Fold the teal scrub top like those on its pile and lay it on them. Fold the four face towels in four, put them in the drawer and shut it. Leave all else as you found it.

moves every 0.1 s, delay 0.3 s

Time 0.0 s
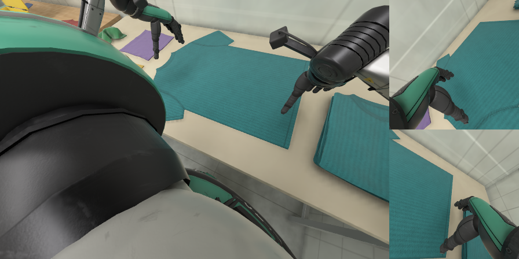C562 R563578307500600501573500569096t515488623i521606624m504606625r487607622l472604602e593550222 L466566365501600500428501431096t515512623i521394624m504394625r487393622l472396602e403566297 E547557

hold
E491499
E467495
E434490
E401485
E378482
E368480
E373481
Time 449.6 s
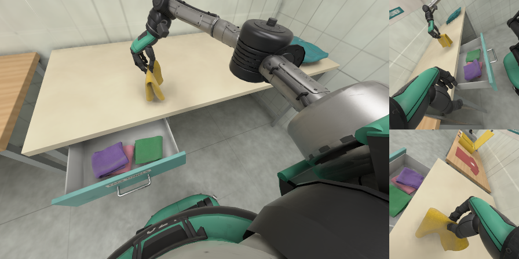C557 R454580370500600502401500483004t516534625i522552626m509552627r487548621l472549610e533533315 L361582260506599508437510423036t515479625i521428625m504427626r488428621l473425609e381526168 E477549

R527496486499498499500
R528498484499498499500
R529498482500497499500
R530499481500496499500
R531499480499497499500
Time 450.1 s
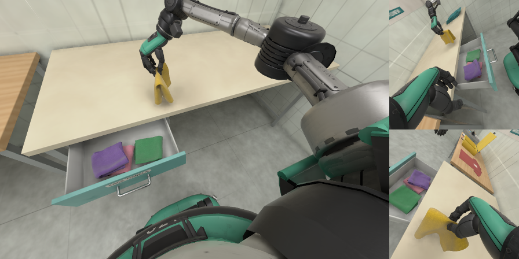C557 R466579363501600501402501480004t516534625i522552626m509552627r487548621l472549610e551532317 L360582260506599508437510423036t515479625i521428625m504427626r488428621l473425609e381526168 E477549

R531499479499497499500e535497493
R531500478500496498500
R532501477500495498500
R532502477500495498500
R530504478500495498500
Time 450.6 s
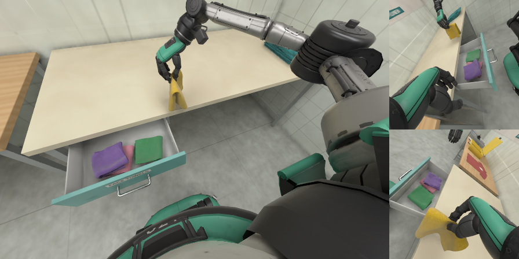C557 R483579352503600502404503474004t517534625i522552626m509552627r487548621l472549610e571531313 L361582260506599508437510423036t515479625i521428625m504427626r488428621l473425609e381526168 E477549

R526505478500496497500
R519506477500497497500
R513508478500498497500e515498491
R507512479500499497500
R502514480500500497500
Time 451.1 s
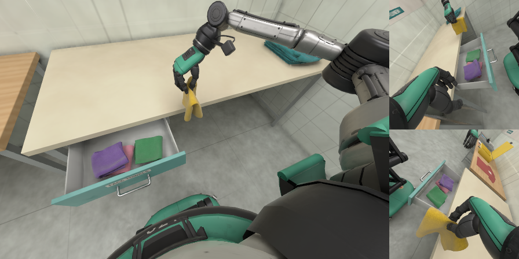C557 R497581340507600504406508467004t517534625i522552626m509552627r487548621l472549610e586532306 L361582260506599508437510423036t515479625i521428625m504427626r488428621l473425609e381526168 E477549

R497515486500500497500
R492512492500500498500
R489512495501500498500
R488512495501500497500
R488512494501500497500
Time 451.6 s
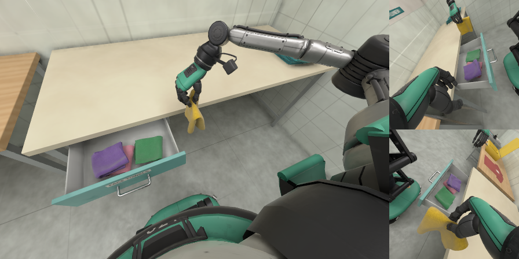C557 R497589331512599504407513466004t517533625i522552626m509552626r487548621l472549610e588533305 L361582260506599508437510423036t515479625i521428625m504427626r488428621l473425609e381526168 E477549

R487513493501500498500
R485514492501500498500
R484513492501500497500
R483512492502500497500e482499508
R481513492502500497500e481499508
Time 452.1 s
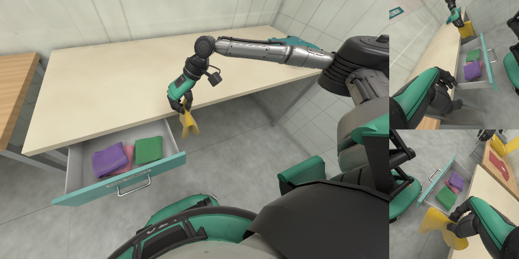C557 R490596328517598506407518467003t517533625i522552626m509552626r487548621l472549610e582535309 L361582260506599508437510423036t515479625i521428625m504427626r488428621l473425609e381526168 E477549

R480512491501499497500e479501508
R479512490501499497500 L500500500
R478511490502500497500
R477512490502500497500
R476511490501500498500
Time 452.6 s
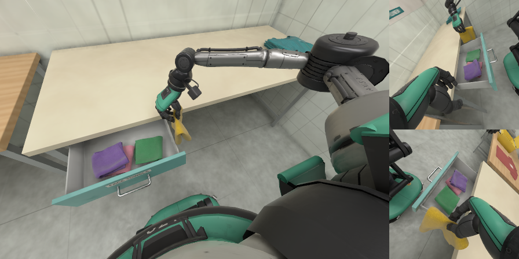C557 R481603324522597508409524467003t517533625i522551626m509551626r487548621l472549610e571536313 L360582260506599508437510423036t515479625i521428625m504427626r488428621l473425609e381526169 E477549

R476510489501500498500
R475509489501500498500
R475509489501500498500e471500503
R475509489501500498500
R475508489501500498500
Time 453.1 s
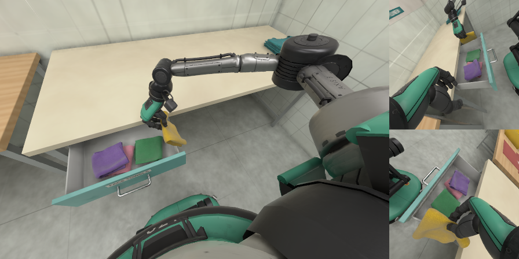C557 R468609318527596509410529467003t517533625i522551626m509551626r487548621l472549610e556539316 L360582260506599508437510423036t515479625i521428625m504427626r488428621l473425609e381526169 E477549

R476510489501500499500
R477511490
R478512490500500502500
R481512491
R489507495
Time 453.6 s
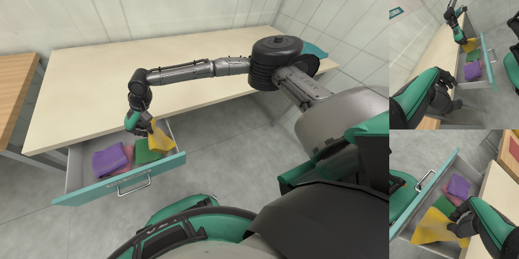C557 R453615312530595510411531468003t517533625i522551626m509551626r487548621l472549610e541541316 L360582260506599508437510423036t515479625i521428625m504427626r488428621l473425609e381526168 E477549

R496502498
hold
hold
hold
hold
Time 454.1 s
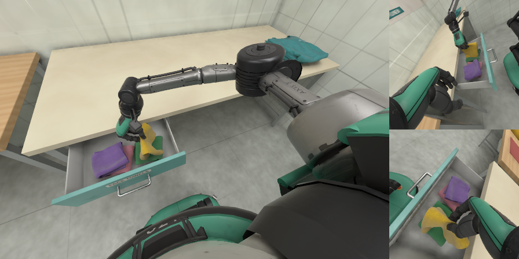C557 R449618310528595510410530468003t517533625i522551626m509551626r487548621l472549610e536543315 L360582260506599508437510423036t515479625i521428625m504427626r488428621l473425609e381526168 E477549

hold
hold
hold
hold
hold
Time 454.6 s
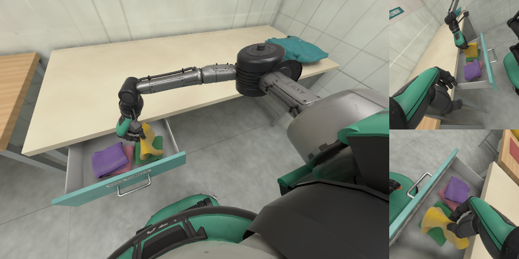C557 R449618310528595510410530468003t517533625i522551626m509551626r487548621l472549610e536543315 L360582260506599508437510423036t515479625i521428625m504427626r488428621l473425609e381526168 E477549

hold
hold
hold
hold
R501492500500500502500
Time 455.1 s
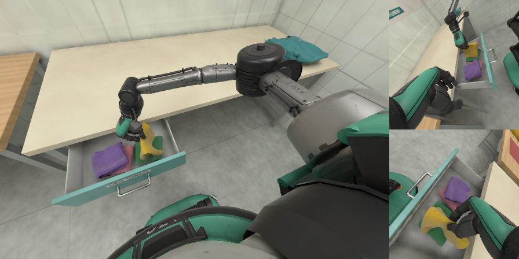C557 R449617310528595510410530468003t517533625i522551626m509551626r487548621l472549610e536543315 L360582260506599508437510423036t515479625i521428625m504427626r488428621l473425609e381526168 E477549

R501484500499500503500
R501480501499500503500e509490503
R502478501499500503500e510489503
R503476501498500504500e513491502
R505475502498500505500e515492502
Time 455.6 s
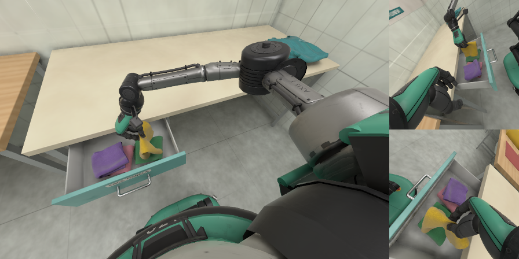C557 R449612310525596509409526467003t517533625i522551626m509551626r487548621l472549610e539541315 L360582260506599508437510423036t515479625i521428625m504427626r488428621l473425609e381526168 E477549

R510474505498500505500
R516474507498500505500
R521474509497500505500
R526477511498500504500
R528482512498500503500
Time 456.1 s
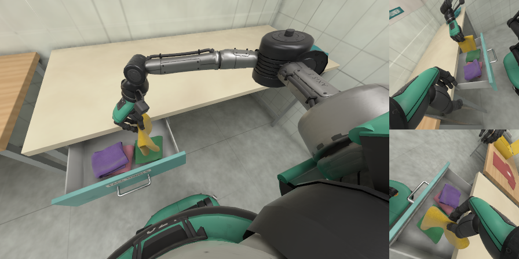C557 R453598312516599506407517467003t517533625i522552626m509552626r487548621l472549610e550536317 L361582260506599508437510423036t515479625i521428625m504427626r488428621l473425609e381526168 E477549

R529486512
R531490513499500501500e529495494
R532492514
R532494513
R531497513
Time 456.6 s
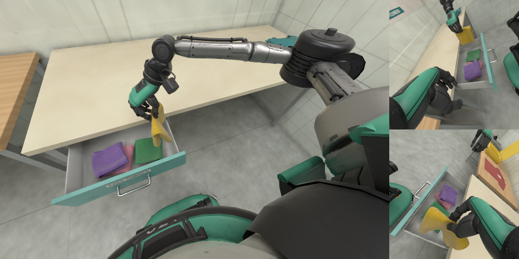C557 R468589318510599504406511467003t517534625i522552626m509552626r487548621l472549610e567535314 L360582260506599508437510423036t515479625i521428625m504427626r488428621l473425609e381526168 E477549

R528500512
R525503511
R523506510
R521508509500500499500
R518509507500500498500
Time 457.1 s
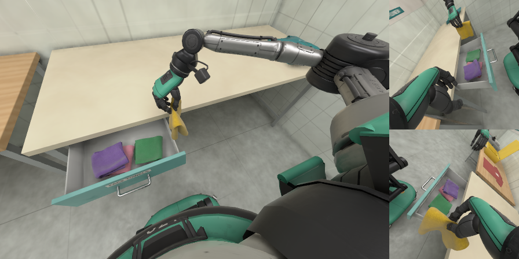C557 R484588325509599504406510467003t517534625i522552626m509552626r487548621l472549610e580535310 L360582260506599508437510423036t515479625i521428625m504427626r488428621l473425609e381526168 E477549

R514509506e508498496
R506511503501500497500
R497511499502500496500
R493513497502499496500
R492514496502500496500
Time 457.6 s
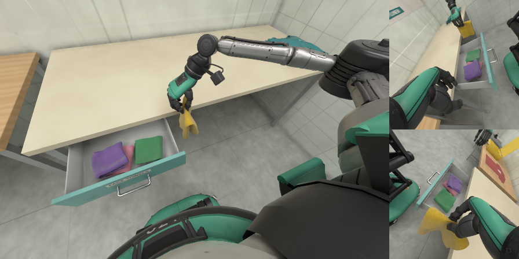C557 R492594329512599504407513467003t517534625i522552626m509552626r487548621l472549610e585535307 L360582260506599508437510423036t515479625i521428625m504427626r488428621l473425609e381526168 E477549

R491515496502500495500
R489514495502500495500
R487514494502500495500
R485515493502500495500
R484515493502500495500
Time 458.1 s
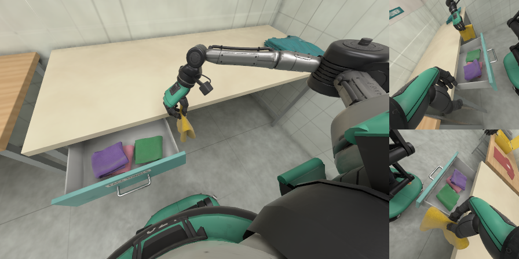C557 R487602326522597508408523467003t517533625i522552626m509552626r487548621l472549610e578537311 L360582260506599508437510423036t515479625i521428625m504427626r488428621l473425609e381526168 E477549

R482514492502500495500
R481514491502500495500
R481515491502500495500e473501506
R481515492503499495500
R480514492503499496500
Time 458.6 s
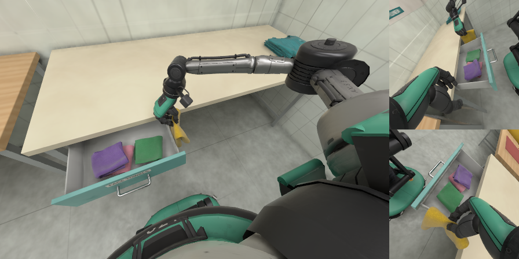C557 R479609323530595510411532468003t517533625i522551626m509551626r487548621l472549610e565540314 L360582260506599508437510423036t515479625i521428625m504427626r488428621l473425609e381526168 E477549

R480515491502500496500
R482513492501500497500
R489508495
hold
hold
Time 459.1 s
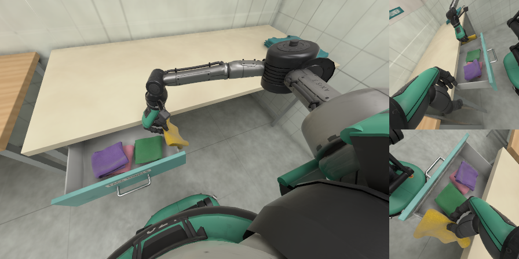C557 R468618319538591514414540469003t517533625i522551626m509551626r487548621l472549610e551542316 L361582260506599508437510423036t515479625i521428625m504427626r488428621l473425609e381526168 E477549

hold
hold
hold
hold
R496503498
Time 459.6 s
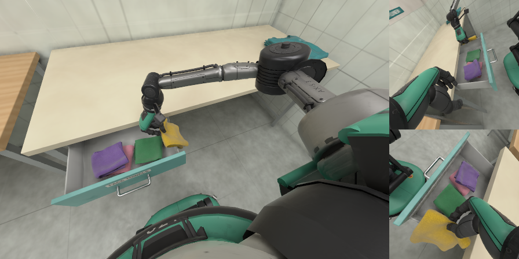C557 R468618318538592514414540469003t517533625i522551626m509551626r487547621l472549610e550542316 L360581260506599508437510423036t515479625i521428625m504427626r488428621l473425609e381526168 E477549

R492506496
R490509495
R489510495
R487510495501500499500
R486510494
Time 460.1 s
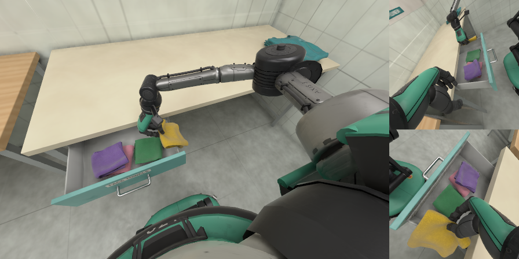C557 R465621317538592513414540469003t517533625i522551626m509551626r487547621l472549610e547544316 L361582260506599508437510423036t515479625i521428625m504427626r488428621l473425609e381526168 E477549

R485511493
R485511493500500501500e484504497
R485510493500500502500
R484510493500500503500
R485509493499500503500
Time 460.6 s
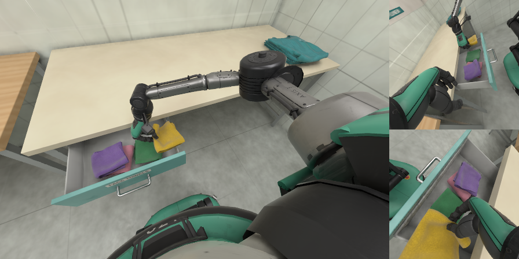C557 R458627314539591514414541469003t517533625i522551626m509551626r487547621l472549610e538547314 L361582260506599508437510423036t515479625i521428625m504427626r488428621l473425609e381526168 E477549

R485506494499500503500
R486504494499500503500
R487503494499500504500
R488501494499500504500
R490501496499500503500
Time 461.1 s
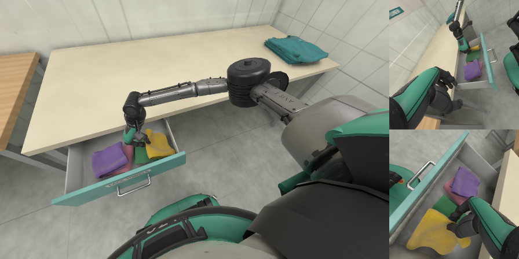C557 R449631311534593512412536468003t517533625i522551626m509551626r487547621l472549610e532551312 L361582260506599508437510423036t515479625i521428625m504427626r488428621l473425609e381526168 E477549

hold
R498500499500500501500
hold
hold
hold
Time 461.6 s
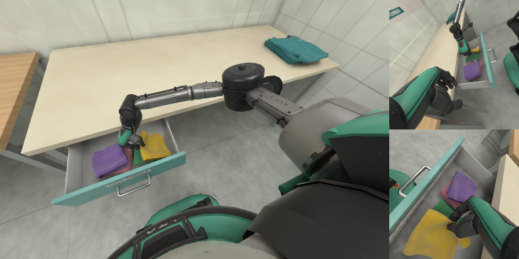C557 R445632309530595511411532468003t517533625i522551626m509551626r487548621l472549610e530553311 L361582260506599508437510423036t515479625i521428625m504427626r488428621l473425609e381526168 E477549

R497500499499500502500
R494501499498500504500
R493502499498500506500
R492502499498500507500
R492503499497500507500
R493505499497500507500
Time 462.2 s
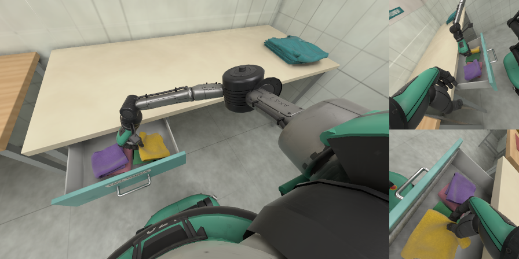C557 R443633308524597509409526467003t517534625i522551626m509552626r487548621l472549610e531554311 L361582260506599508437510423036t515479625i521428625m504427626r488428621l473425609e381526168 E477549

R495505499498500507500
R496504500498500506500
hold
hold
R500500500500500501500
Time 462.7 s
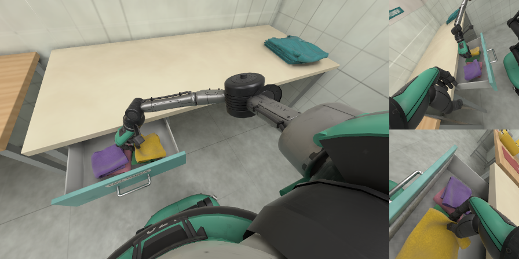C557 R439635308512599505407513467003t517534625i522552626m509552626r487548621l472549610e533559310 L361582260506599508437510423036t515479625i521428625m504427626r488428621l473425609e381526168 E477549

hold
hold
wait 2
Rt502535484i497481491m496488494r500501501l500502500
Rt500519493i498494497m496499497r500509501l498508501
Rt499498499i499511500m498513500r500516501l498517501
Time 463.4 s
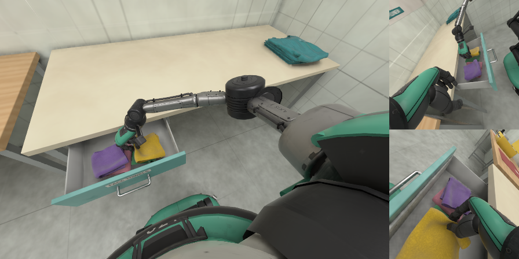C557 R438635308511599504406512467003t517534625i522552626m509552627r487548621l472549610e534559310 L361582260506599508437510423036t515479625i521428625m504427626r488428621l473425609e381526168 E477549

Rt499489499i500517499m499515499r500517500l500518500
Rt499487500i500514499m499514499r501510499
Rt499489500i500511499r500509499l501506499
Rt500497500i500503500l501505499
Rm500501500
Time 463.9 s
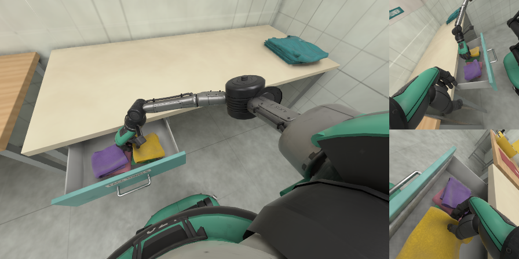C557 R438635308511599504407512467022t515528624i521566626m504565626r487564622l471567610e534559310 L361582260506599508437510423036t515479625i521428625m504427626r488428621l473425609e381526168 E477549

Ri500498500r500501500
Rt500501500
hold
hold
hold
hold
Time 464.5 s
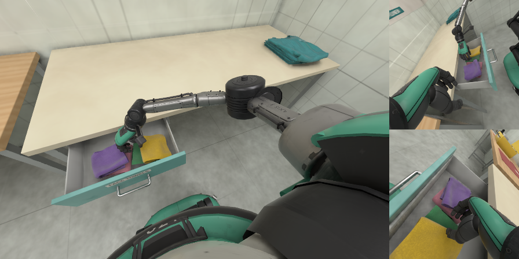C557 R438635308511599504406512467033t515523624i521570625m504571625r487571621l473573609e534559310 L361582260506599508437510423036t515479625i521428625m504427626r488428621l473425609e381526168 E477549

R500496500
R499490499e500492503
R499483499
R499479499499500501500
R500477498499500502500
R500476498499500502500
R500475499499500502500
R501476499499500502500
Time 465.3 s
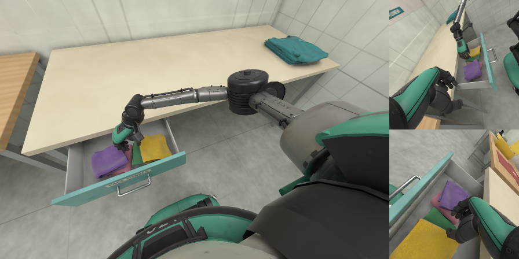C557 R438628308510599504406510466033t515523624i521570625m504571625r487571621l473573609e536555312 L361582260506599508437510423036t515479625i521428625m504427626r488428621l473425609e381526168 E477549

R501478498499500502500
R501481499499500502500e505490503
R500486499
R500493499
hold
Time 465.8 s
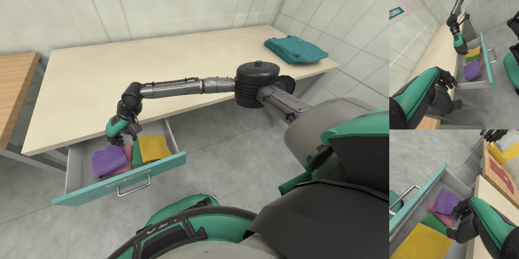C557 R438614307505600502406506466033t515523624i521570625m504571625r487571621l473573609e539550314 L361582260506599508437510423036t515479625i521428625m504427626r488428621l473425609e381526168 E477549

hold
R509498498500501501500t500502500i500498500m500498500r500498500l500498500
R519495495499502502500t500504500i500495500m500495500r500495500l500495500
R524494493499502503500t500504500l500495500
R525495492499503503500t500504500i500495500m500495500r500495500l500495500
